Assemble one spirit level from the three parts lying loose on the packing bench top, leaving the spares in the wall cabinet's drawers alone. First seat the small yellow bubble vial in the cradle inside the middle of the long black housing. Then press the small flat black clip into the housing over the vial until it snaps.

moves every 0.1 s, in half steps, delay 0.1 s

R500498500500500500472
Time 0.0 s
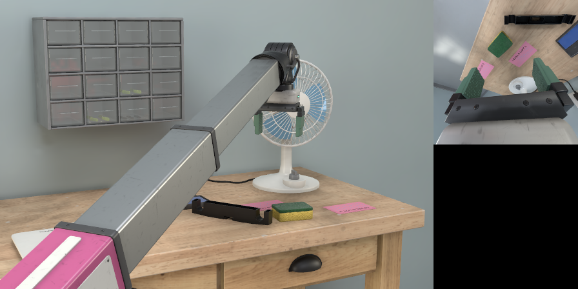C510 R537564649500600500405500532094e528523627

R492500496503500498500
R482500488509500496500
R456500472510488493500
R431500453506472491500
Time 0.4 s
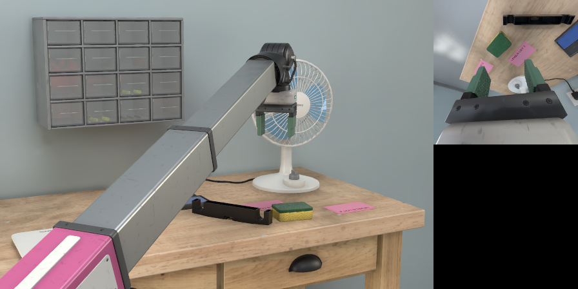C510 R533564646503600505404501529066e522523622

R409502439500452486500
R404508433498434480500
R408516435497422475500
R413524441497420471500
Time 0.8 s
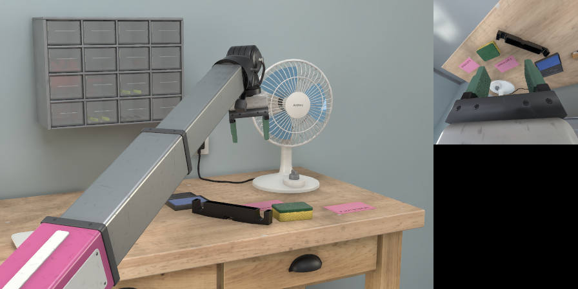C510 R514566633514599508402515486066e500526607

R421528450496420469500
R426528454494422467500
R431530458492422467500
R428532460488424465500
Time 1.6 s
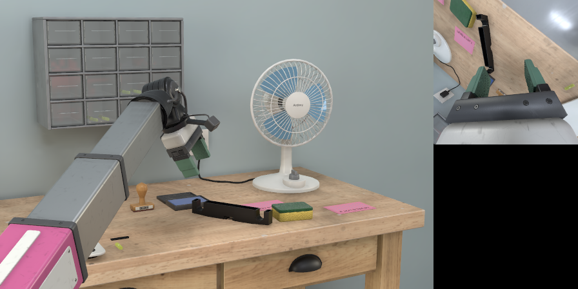C510 R485579616543587524476536410066e462543583

R413544458472434456500
R406550456471436455500
R405556454470442457500
R408564455474450462500
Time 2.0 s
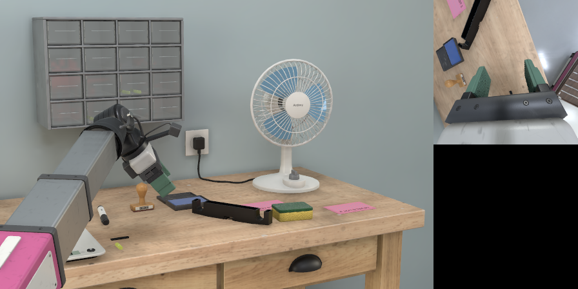C510 R467588607557576531530516406066e440556570

R422566462482468474500
R441562468492486489500
R462548477
R477532484
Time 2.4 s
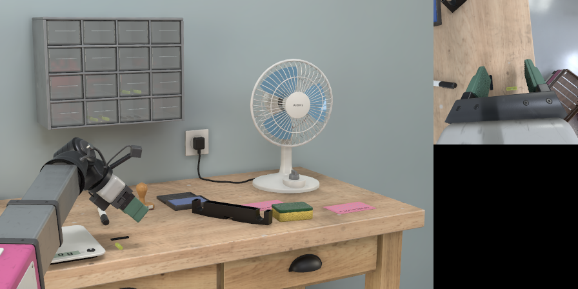C510 R451603599562570535549500413066e421574558

R490516492
R498506497
R500500500
hold
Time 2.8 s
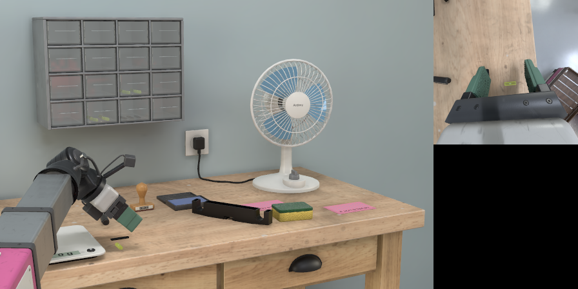C510 R449605598562571535549500413066e419576557

hold
hold
hold
R503496500
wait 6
R494512495500502500497
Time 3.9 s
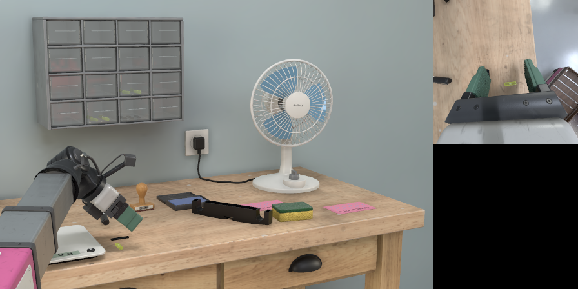C510 R450605598562571535549501413066e420575557

R486526490
R483538490500502500500
R486542490500502500497
R491536494
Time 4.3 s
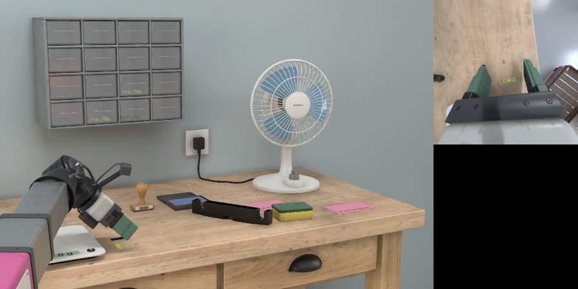C510 R447612596562571534547500412060e417582555

R496522498498502501497
R501512502
R501504502500500500497
hold
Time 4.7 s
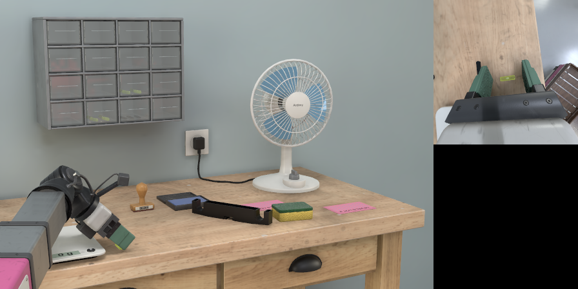C510 R446615596563571533546500411054e416584555

R502498499500500500497
hold
R502500499500500500497
hold
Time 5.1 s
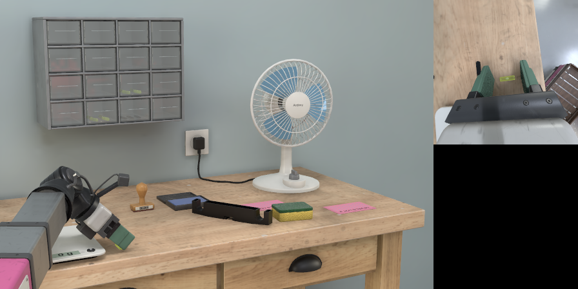C510 R446616596563571533547500411048e416585555

R501498502500500500497
hold
R500498500500500500497
hold
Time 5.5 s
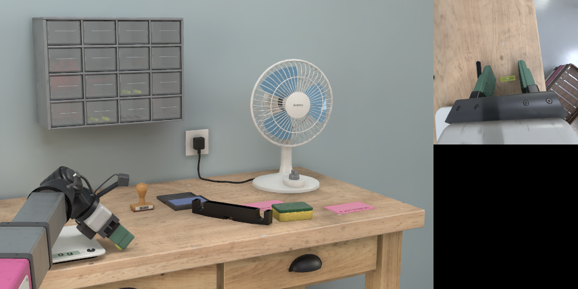C510 R446616596563571533547500411042e416585555

R502498499500500500497
hold
R501498502500500500497
hold
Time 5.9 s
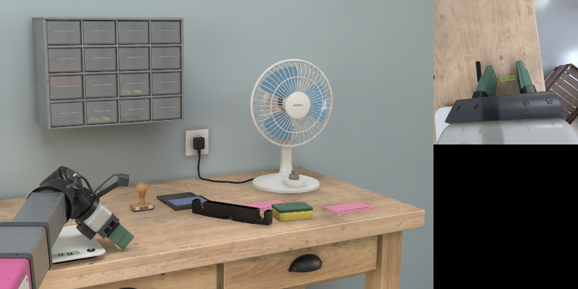C510 R446615596563571533547500411036e416585555

R500500500500500500497
hold
R502498499500500500497
hold
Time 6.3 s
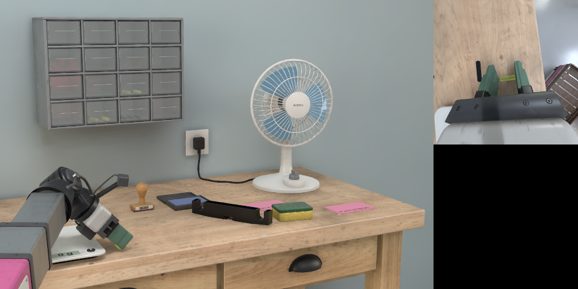C510 R446616596563570533547500411030e416585555

R503498500500500500497
hold
hold
R500498500
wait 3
R500476500
R505448504498498501500
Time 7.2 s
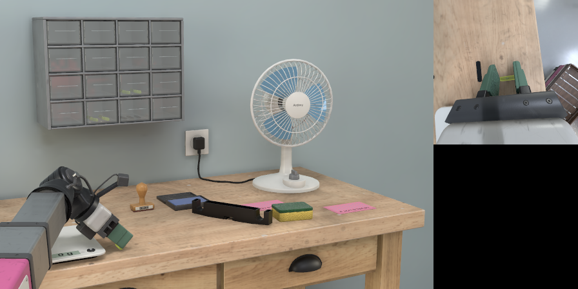C510 R446615596563570533547500411029e416584555

R524422520500492503500
R549412542500484503500
R576436567498476504500
R598472585497470502500
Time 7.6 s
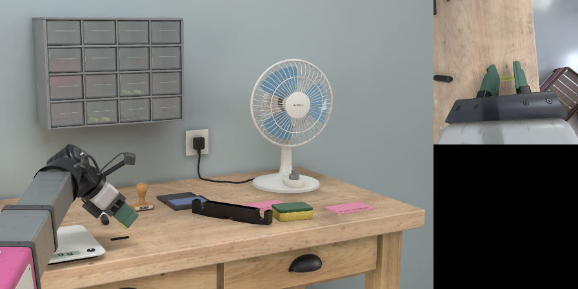C510 R452600601559572537553500415029e426569561

R610494594498466501500
R608498596501464502500
R607498594503464500500
R607500594502464499500
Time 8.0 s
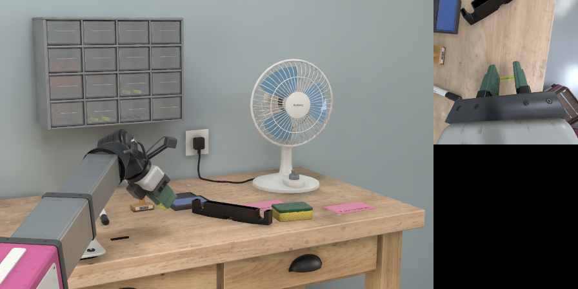C510 R474598621547573549572500431029e451568575

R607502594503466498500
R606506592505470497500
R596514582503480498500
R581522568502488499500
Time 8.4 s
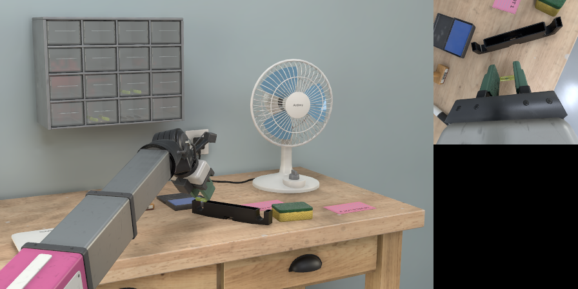C510 R493599638537572559585500447029e469569585

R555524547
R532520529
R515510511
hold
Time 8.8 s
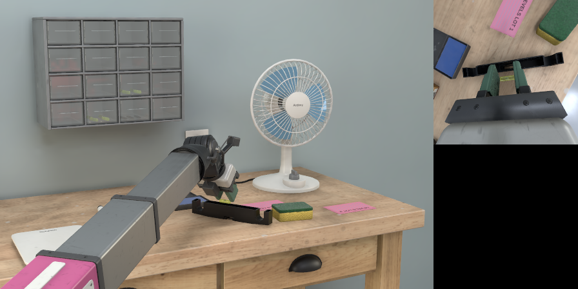C510 R506604649534571562588500452027e483574596

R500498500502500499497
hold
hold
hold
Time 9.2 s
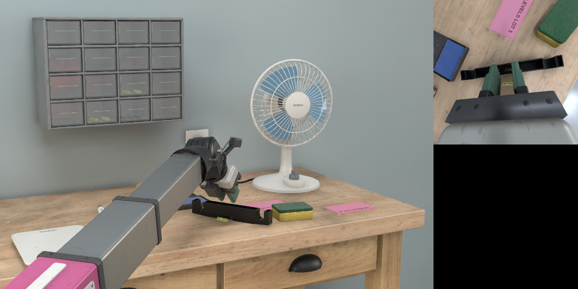C510 R506604649534570562588500452024e483574595

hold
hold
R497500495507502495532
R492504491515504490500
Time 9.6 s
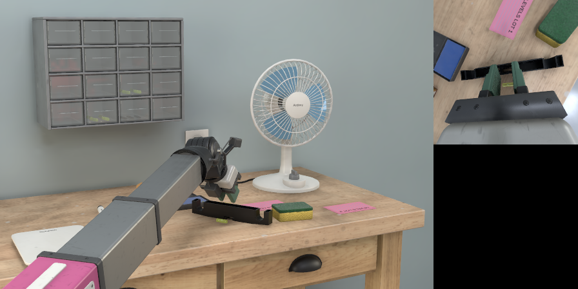C510 R506604649534570562588500452024e483574595

R488506486526506485500
R485506486529508482500
R485506486524506486500
R489504491514504493500
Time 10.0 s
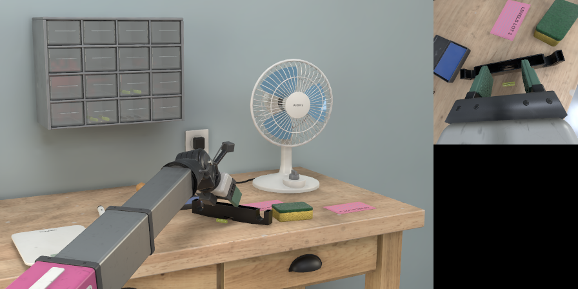C510 R504606647544554571585500448056e475583587

hold
R499500498502500499500
hold
hold
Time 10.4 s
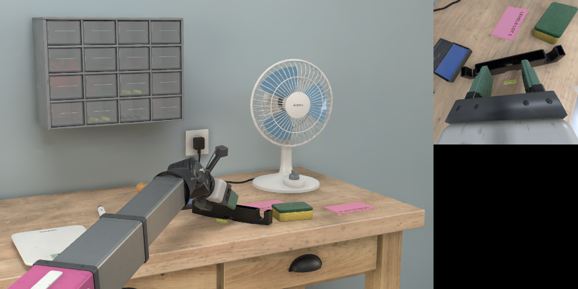C510 R503606646546550573585500447056e474585586

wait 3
R502510499500498500497
R500522497
R500532497500498500500
R499532498500498500497
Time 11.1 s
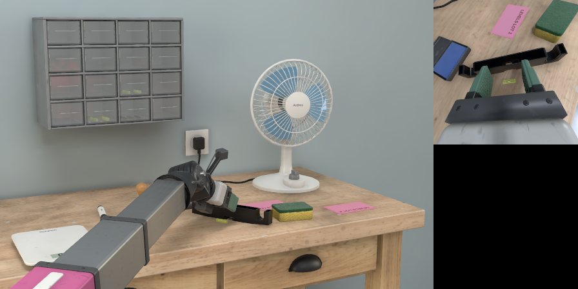C510 R503609645545550574585500448053e474587585

R500526500
R500516500500500500497
R500508500
R500504500500500500497
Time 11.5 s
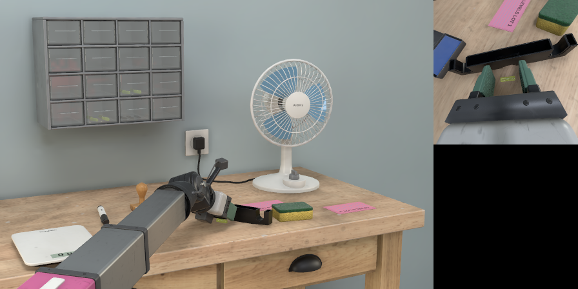C510 R503614645545550574586500448047e474592585

hold
R500498500500500500497
hold
R500498500500500500497
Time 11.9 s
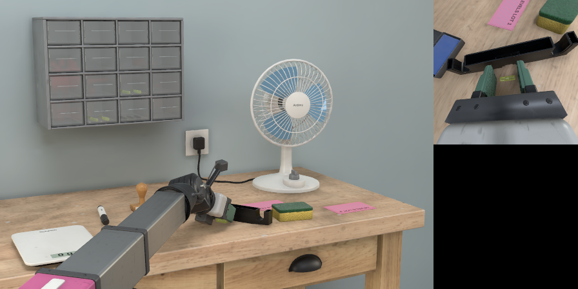C510 R503615645545550574586500448041e474593585

hold
R502498499500500500497
hold
R500498500500500500497
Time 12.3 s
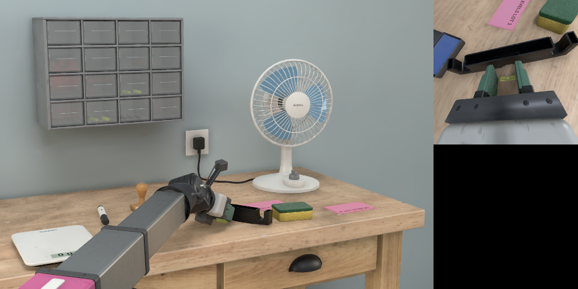C510 R503615645545550574586500448035e474593585

hold
R501500502500500500497
hold
R500498500500500500497
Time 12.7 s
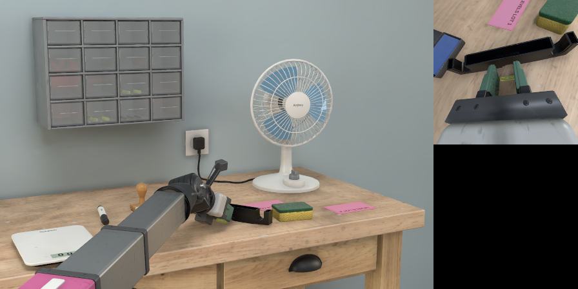C510 R503615645545550574586500448030e474593585

hold
hold
hold
R502488499498500501500
R503476500495498503500
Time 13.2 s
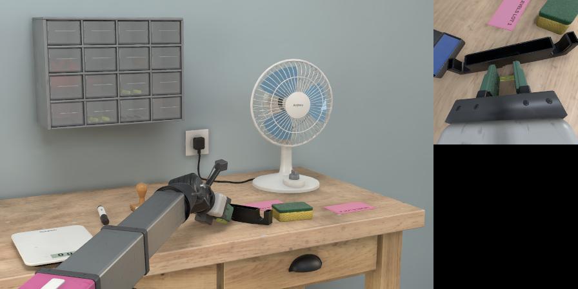C510 R502615645545550574586500448029e474592585

R502458503484496509500
R505450507473496517500
R512456514471494518500
R519472521474494515500
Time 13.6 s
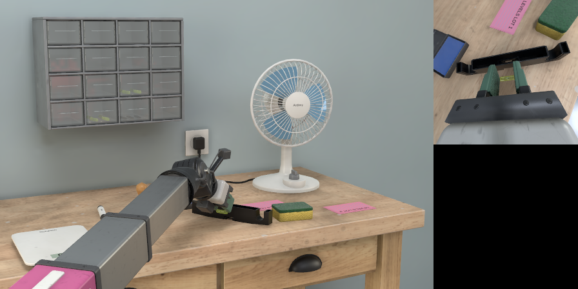C510 R503606646539563568587500450029e479578590

R521486520484496509500
R517494515
hold
hold
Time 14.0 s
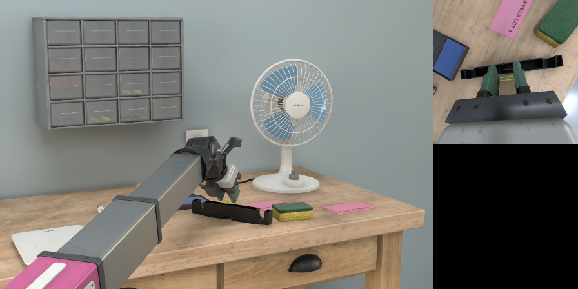C510 R507604649534571562588500453029e483574596

hold
hold
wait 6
R505502511
R511506519
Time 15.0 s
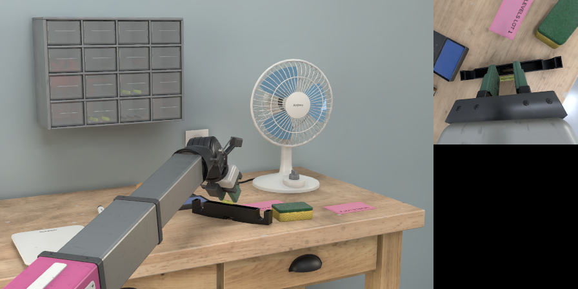C510 R507604650534571562588500452029e484574596

R513516522
R510522518
R505522511
R502514503
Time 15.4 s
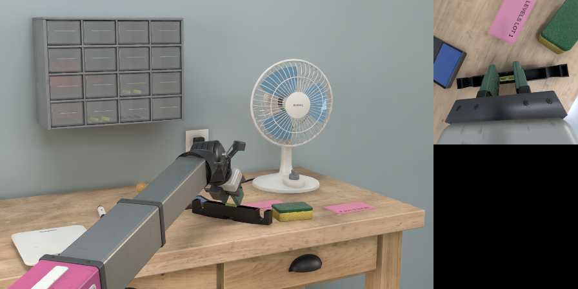C510 R509608654534571562588500452029e485576599

R500506500
R500502500
hold
hold
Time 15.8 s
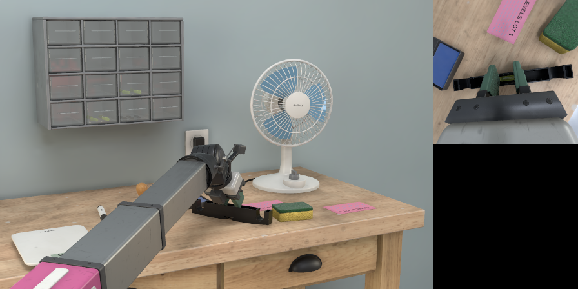C510 R509609654534571562588500452029e486579600

hold
hold
hold
R500498500
R500496500
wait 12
R500498500500500500511
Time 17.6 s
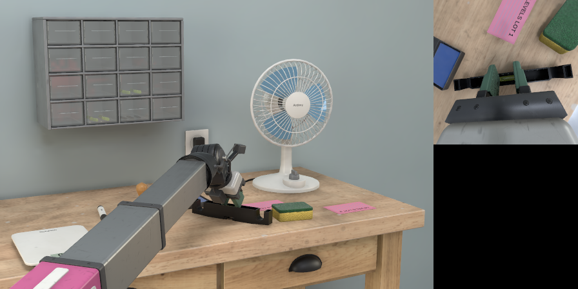C510 R509609654534571562588500452029e486578600

hold
hold
hold
hold
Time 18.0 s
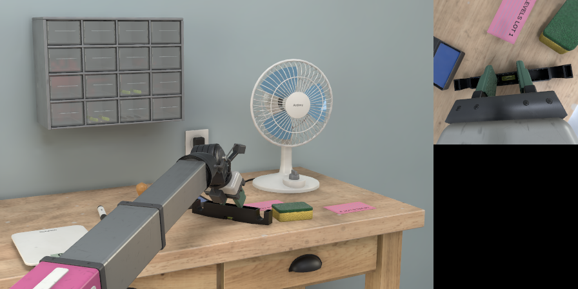C510 R509609654534571562588500452040e485578600

hold
hold
hold
hold
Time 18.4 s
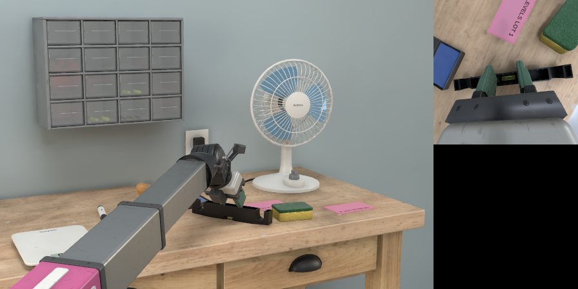C510 R509609654534571562588500452040e485578600

hold
hold
hold
hold
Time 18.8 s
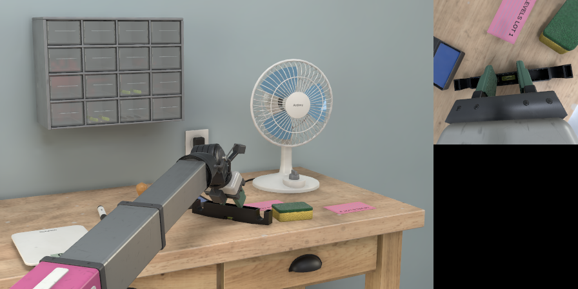C510 R509609654534571562588500452040e485578600

hold
hold
hold
hold
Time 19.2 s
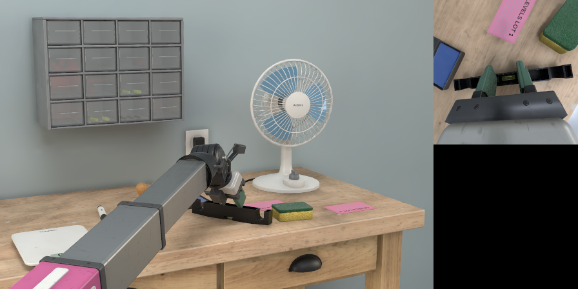C510 R509609654534571562588500452040e485578600

hold
R499476498
R490454492
R453452472498506501500
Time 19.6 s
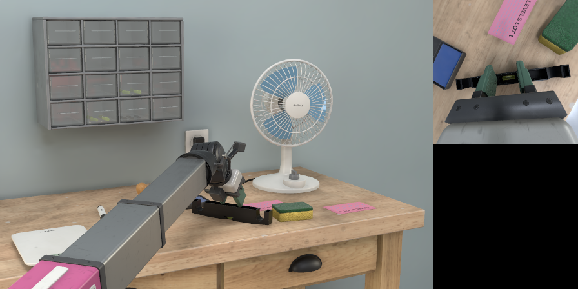C510 R508605653534571562588500453040e485574599

R416466449498512501500
R392480432498520501500
R385492426497528502500
R384498427498536501500
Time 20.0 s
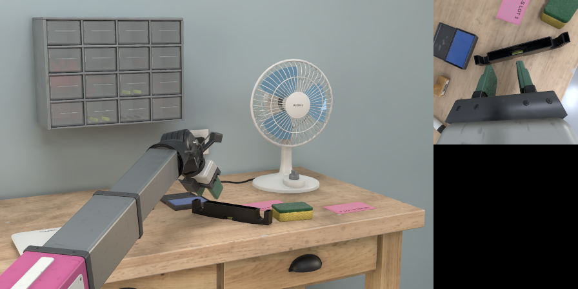C510 R488600640541572556581500441040e463570589

R385498426499540498500
R385498426499540498500
R385500426500540497500
R385504426502538496500
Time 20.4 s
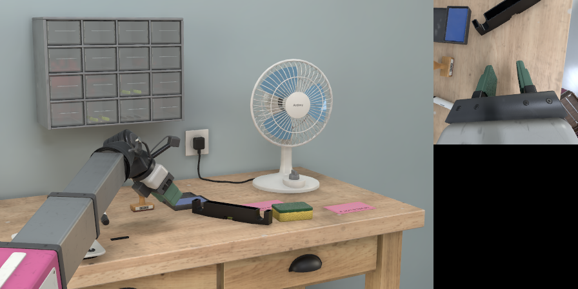C510 R464600625556571542561499421040e435570580

R389510428504532495500
R402522436505524497500
R417534448503516498500
R443534464
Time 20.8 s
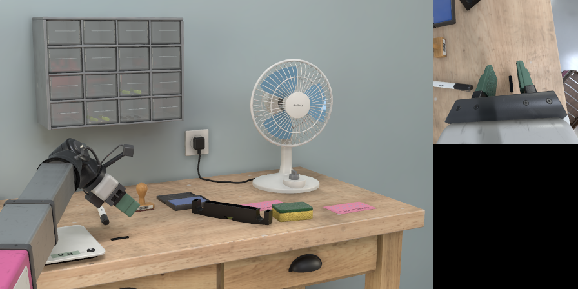C510 R443604611565568533545500411040e413576571

R466524480
R487510492
hold
hold
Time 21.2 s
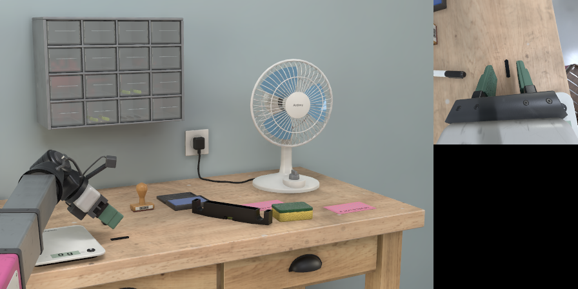C510 R439608609566568533545500410040e408579568

hold
hold
R500498500
hold
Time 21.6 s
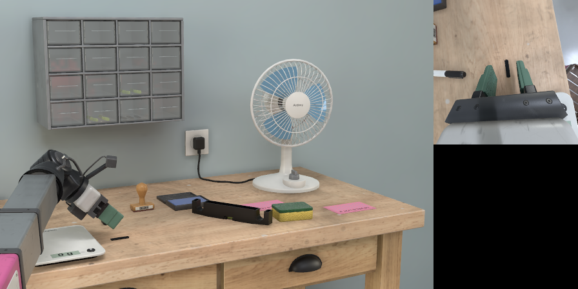C510 R439608609565568533545500411040e408579568

hold
hold
hold
hold
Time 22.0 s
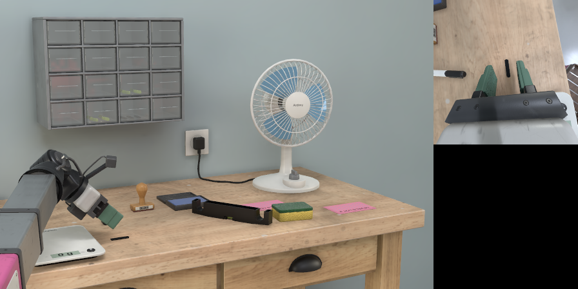C510 R439608609565568533545500411040e408579568

R503498500
hold
hold
hold
